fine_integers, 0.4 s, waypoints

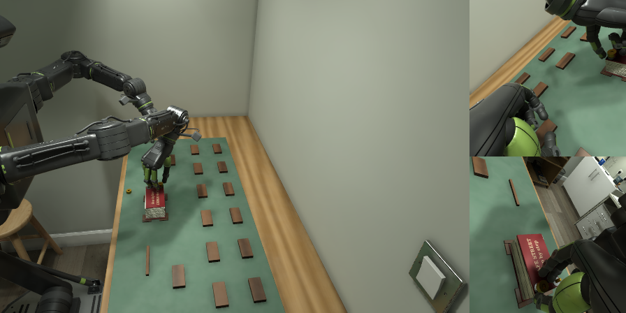R 448 44 901, 0 0 -100, -70 -71 0, 23, tips 16 28 125, 24 65 126, 6 65 125, -10 40 66, -21 39 60. L 440 251 924, -9 -19 -98, -89 45 0, 9, tips 18 -30 107, 18 -64 108, 7 -43 74, -10 -40 66, -21 -39 59. Base. Camera 482 -882 1587, 19 82 -53, 98 -19 6
44789,4378,90052,29061,-11932,-78,2255,1557,2775,12471,2399,6529,12583,598,6532,12524,-990,4043,6618,-2143,3866,5982,43962,25065,92388,15478,-25227,1631,852,1773,-3016,10675,1770,-6402,10783,653,-4334,7396,-991,-3999,6603,-2110,-3917,5921,0,0,0

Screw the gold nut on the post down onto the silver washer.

44742,4463,90003,29045,-11984,-47,1486,1457,3375,12471,2399,5829,12583,598,6032,12524,-994,4059,6622,-2119,3865,5985,43943,25106,92357,15477,-25224,1637,875,1775,-2982,10734,1770,-6393,10774,652,-4343,7414,-995,-4006,6599,-2125,-3961,5890,1,-7,2
